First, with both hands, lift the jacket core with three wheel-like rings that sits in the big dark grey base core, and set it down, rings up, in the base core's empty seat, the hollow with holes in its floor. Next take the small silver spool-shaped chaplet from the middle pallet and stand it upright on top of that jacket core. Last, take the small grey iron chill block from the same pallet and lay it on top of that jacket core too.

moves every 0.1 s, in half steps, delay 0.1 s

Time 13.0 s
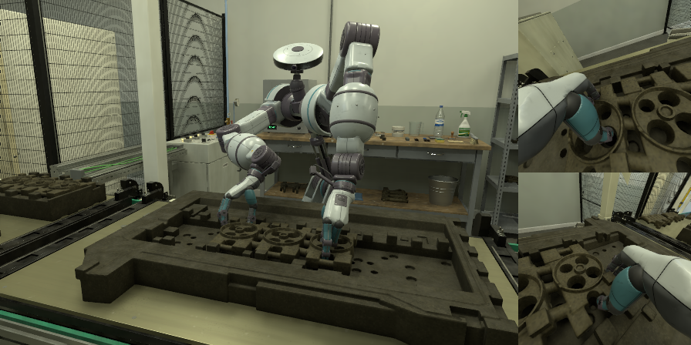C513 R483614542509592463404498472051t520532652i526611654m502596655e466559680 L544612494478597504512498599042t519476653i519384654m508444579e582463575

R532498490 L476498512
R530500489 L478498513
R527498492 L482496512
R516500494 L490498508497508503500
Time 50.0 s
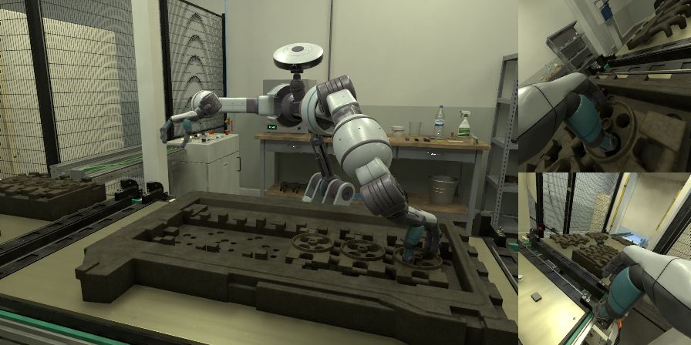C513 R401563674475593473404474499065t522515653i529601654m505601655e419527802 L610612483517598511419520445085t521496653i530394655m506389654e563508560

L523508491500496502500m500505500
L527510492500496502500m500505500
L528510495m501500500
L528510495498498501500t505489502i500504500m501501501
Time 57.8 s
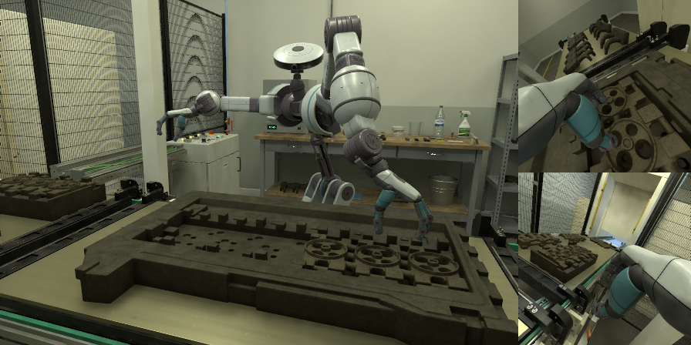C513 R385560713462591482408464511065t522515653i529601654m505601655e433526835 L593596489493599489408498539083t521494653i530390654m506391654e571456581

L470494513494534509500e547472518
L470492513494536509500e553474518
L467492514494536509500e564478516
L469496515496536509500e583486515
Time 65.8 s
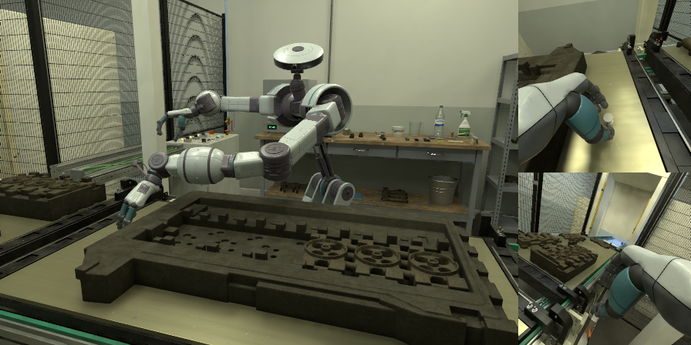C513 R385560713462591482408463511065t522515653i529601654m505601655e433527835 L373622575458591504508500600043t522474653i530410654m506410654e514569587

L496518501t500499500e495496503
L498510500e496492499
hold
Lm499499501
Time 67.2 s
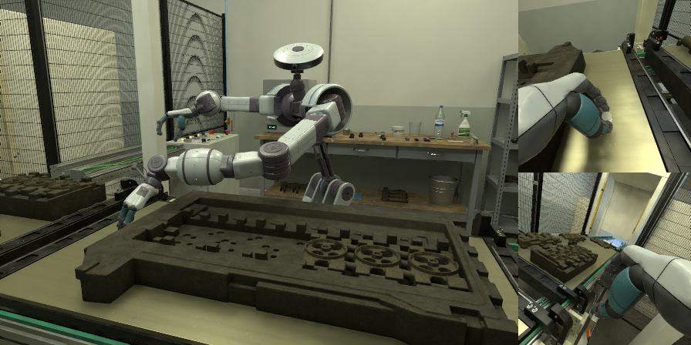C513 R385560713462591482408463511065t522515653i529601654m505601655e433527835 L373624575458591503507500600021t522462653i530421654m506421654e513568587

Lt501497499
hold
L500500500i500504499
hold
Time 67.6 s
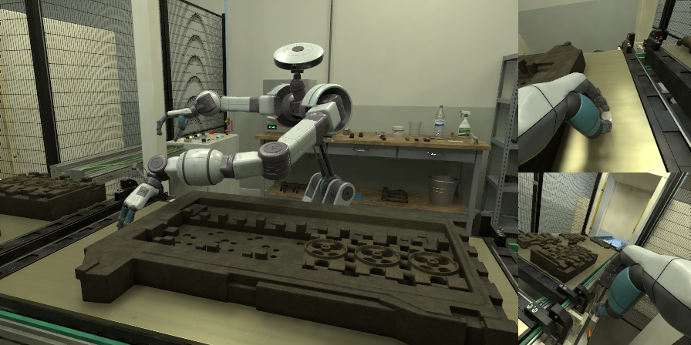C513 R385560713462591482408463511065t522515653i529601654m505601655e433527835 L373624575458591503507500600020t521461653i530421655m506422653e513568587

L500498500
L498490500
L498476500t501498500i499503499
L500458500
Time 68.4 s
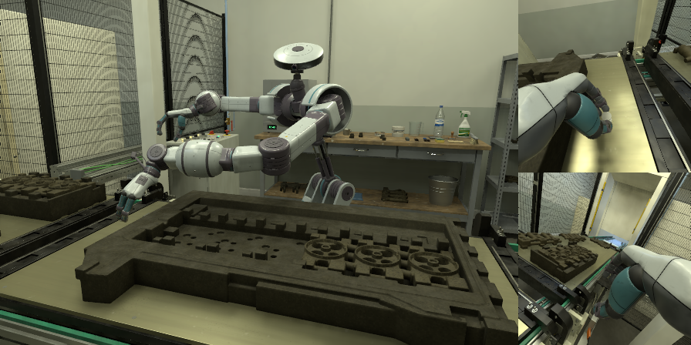C513 R385560713462591482408463511065t522515653i529601654m505601655e433527835 L373607575458591503507500600020t522462653i529422655m506422654e513559584

L528404487500496500500
L555428471500492500500t500496500i500504499
L579454458500488498500t500496499m500501500
L595480452500486498500t501495499
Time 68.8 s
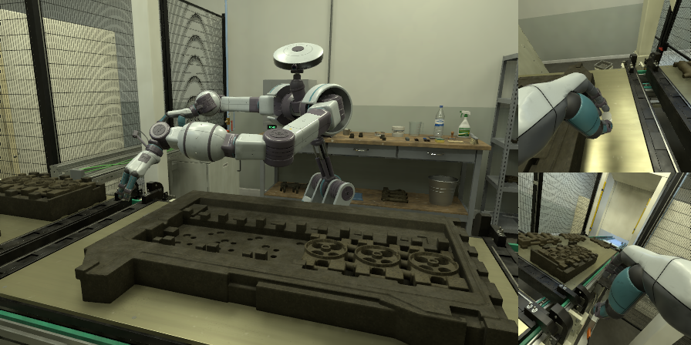C513 R385560713462591482408464511065t522515653i529601654m505601655e433527835 L379590572457590501504501600020t522462653i530422655m506422654e518554579

L597492451500484498500t501495498i500505498
L600500449500484498500t501494498
L598498449500484498500
L600500449500484498500t501494499i500505499m500501500
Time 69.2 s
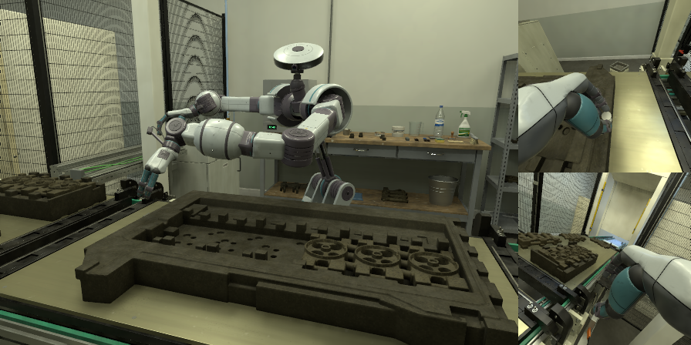C513 R385560713462591482408464511065t522515653i529601654m505601655e433527835 L402587560458590496491501600019t521461653i530422654m506423654e539552568

L599500451500484498500
R500500500 L600500449500486498500
L600500449500486498500
L599500451500484498500
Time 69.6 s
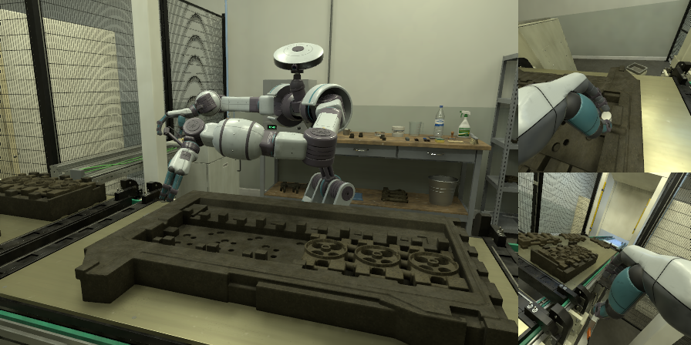C513 R385560713462591482408463511065t522515653i529601654m505601655e433527835 L424587548458591491480501598018t521461653i530422655m506424653e557550562

L599498451500484500500
L597498451500484500500
L598500449502484499500
L597498451500484498500
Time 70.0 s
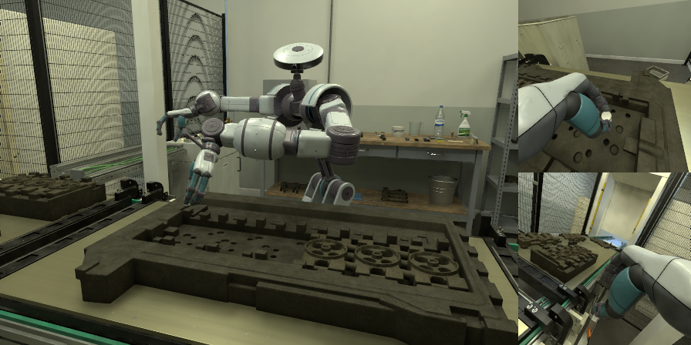C513 R385560713462591482408463511065t522515653i529601654m505601655e433527835 L445587538459590486469500595018t521461653i530422655m506424653e576547559

L599498451500484498500
L599498451500484498500t502496499
L597496451500486500500t502497499
L597496451500486500500m500499501
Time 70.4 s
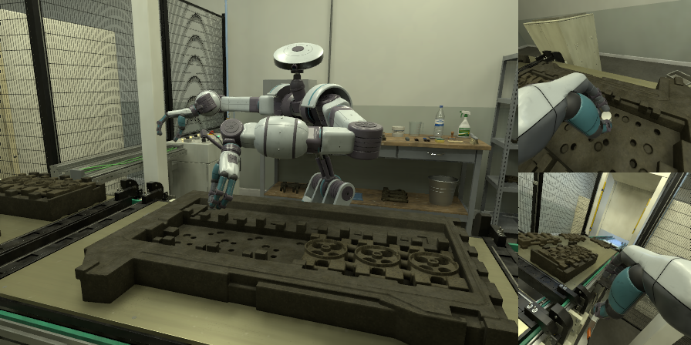C513 R385560713462591482408464511065t522515653i529601654m505601655e433527835 L467586526461590482458500591018t521461653i530422655m506424653e594542559

L597498451500484498500t501498500i500504499
L597498451500484498500
L597498451500484498500
L597496451500484498500t501496499i499503499
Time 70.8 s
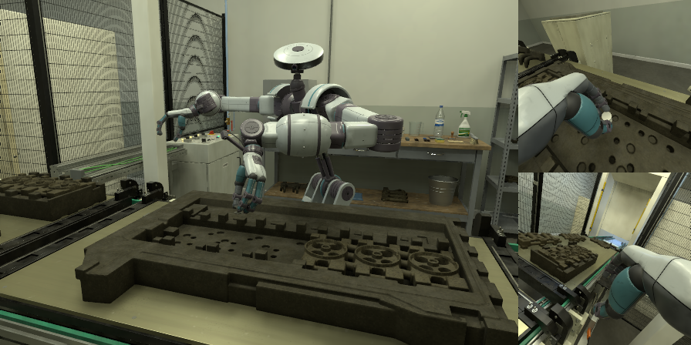C513 R385560713462591482408464511065t522515653i529601654m505601655e433527835 L488586515464591478448500585020t522462653i530422655m506423654e610536561

L597496453500484500500
L597496453500486500500
L597496451500486500500
L597496451500484498500
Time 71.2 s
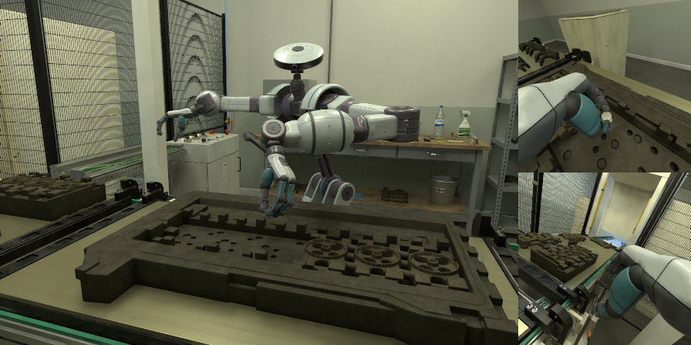C513 R385560713462591482408463511065t522515653i529601654m505601655e433527835 L509586504466591474438499579019t522462653i529422655m506423654e624528565

L597496451499484498500
L597498451498484500500
L597498451500484500500
L597496451500484500500e543474524
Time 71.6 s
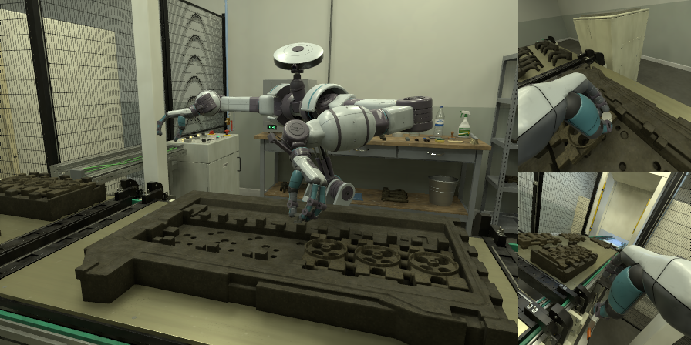C513 R385560713462591482408463511065t522515653i529601654m505601655e433527835 L530586493470591470429500571019t522462653i529422655m506423654e635520570

L597496453500484500500e540480523
L597496453500486500500
L599496451500486498500
L597498451499484498500
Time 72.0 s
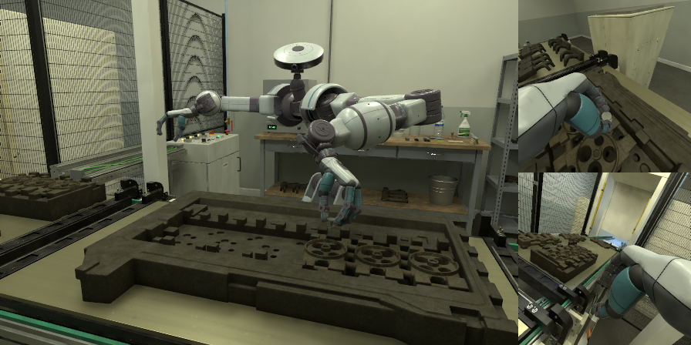C513 R385560713462591482408463511065t522515653i529601654m505601655e433527835 L552585482473591468422499563019t522462653i529422655m506423654e643515575

L595496450498484500500
L595500452500484500500
L594506454500484500500
L583526459498488500500t501496499i500504499
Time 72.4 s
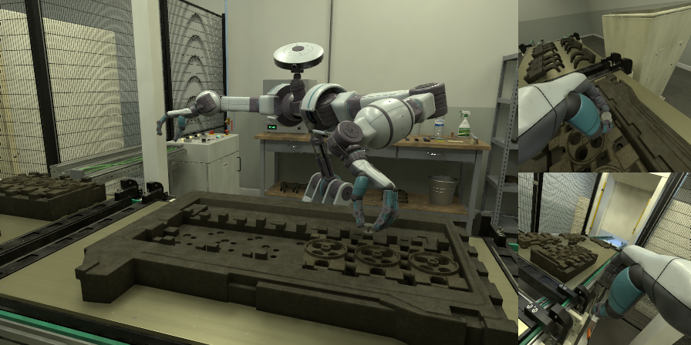C513 R385560713462591482408463511065t522515653i529601654m505601655e433527835 L573585471478591465415500553019t522462653i529422655m506423654e648511578

L564546469498490500500t501495499e502506500
L540558479t501494499i500505499m500501499
L519560490500496500500
L505548497i500506498
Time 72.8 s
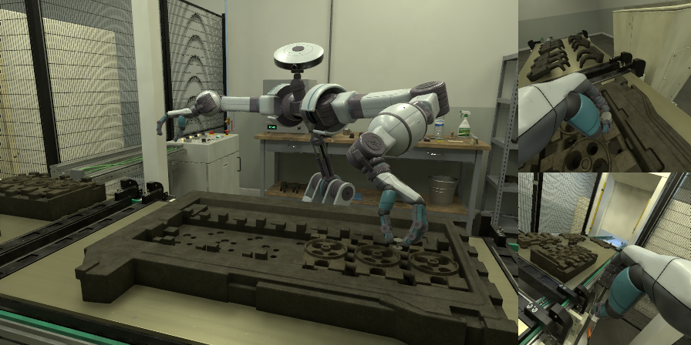C513 R385560713462591482408463511065t522515653i529601654m505601655e433527835 L585595465480591463412500548019t522461653i529422655m506423654e647513578

L500532500i500505498
L502514500i500506498
Lt500496499i500504499m500499500
Lt500497499i500503499
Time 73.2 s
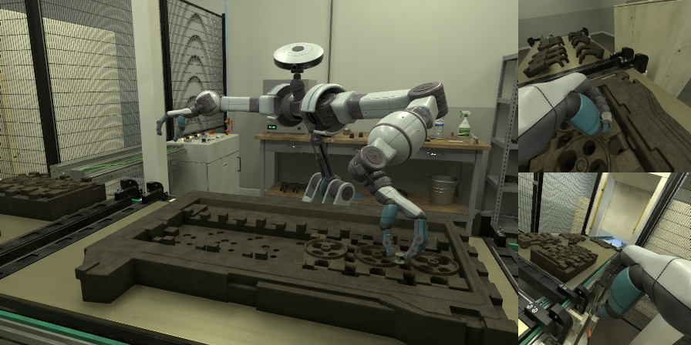C513 R385560713462591482408463511065t522515653i529601654m505601655e433527835 L585602465480591463412500547018t522461653i530422654m506424653e646513577

hold
L498502500
L496510501498500500500
L493520504
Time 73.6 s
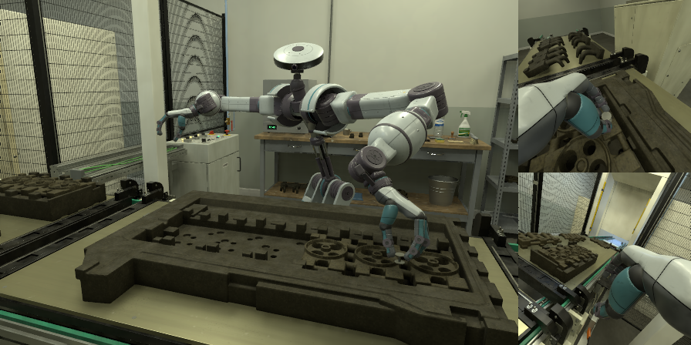C513 R385560713462591482408463511065t522515653i529601654m505601655e433527835 L585602465480591463412500547019t521462653i530422654m506423654e646513577

L493528504
L493528502
L496524501
L498520501
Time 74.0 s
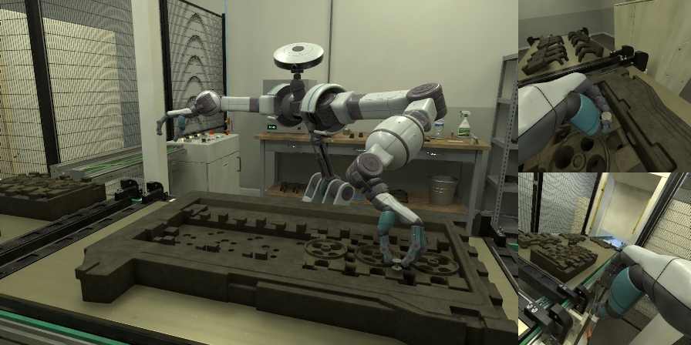C513 R385560713462591482408463511065t522515653i529601654m505601655e433527835 L584607465480591462412500547019t521462653i530422654m506423654e644515575

hold
hold
Lt501497500
Lt501496499i500504499
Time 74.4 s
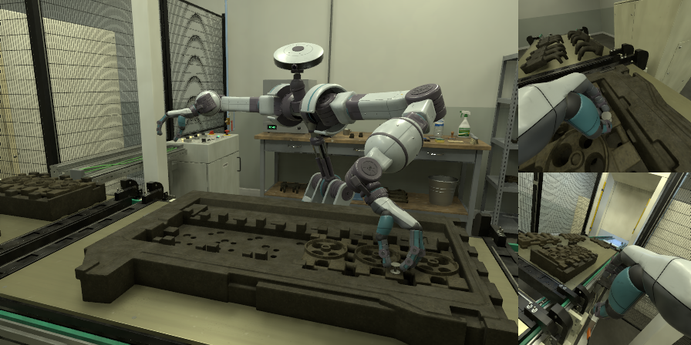C513 R385560713462591482408463511065t522515653i529601654m505601655e433527835 L583609466480590462412500547019t521462653i530422654m506423653e644515575

Lt501497499
Lt500499500i500501500
Lt500501500i500499500
Lm500499500
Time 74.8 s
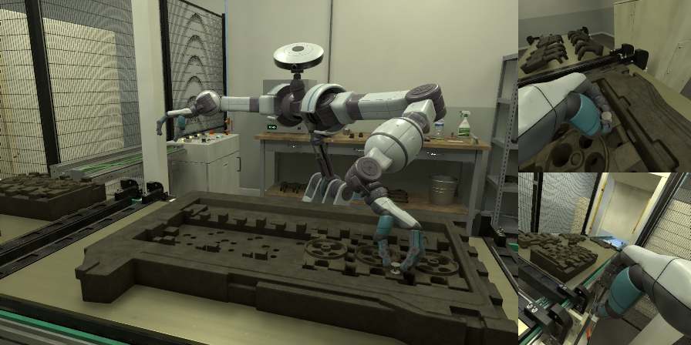C513 R385560713462591482408463511065t522515653i529601654m505601655e433527835 L583609466480591462412500547020t521462653i530421654m506423653e644515575

Lt500501500i500499500m500498500
Lt500501500i500499500
Lt500503500i500497500m500495501
Lt500508500i500493500m500490501
L502502499t500508500i500492500m500486502
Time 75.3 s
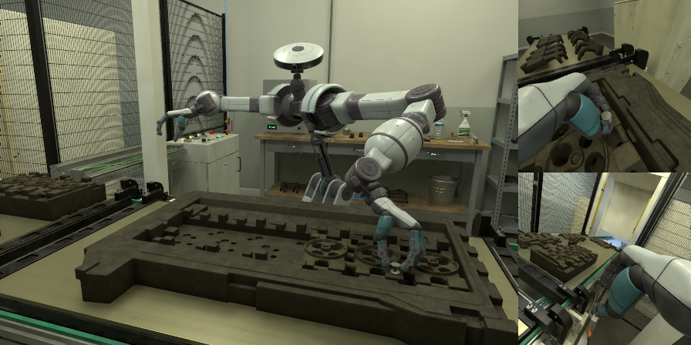C513 R385560713462591482408463511065t522515653i529601654m505601655e433527835 L583609466480591462412500547025t521465653i530418654m506421653e644515575

Lt500506500i500495500m500487502
Lm500497501
Lm500502500
L500498502
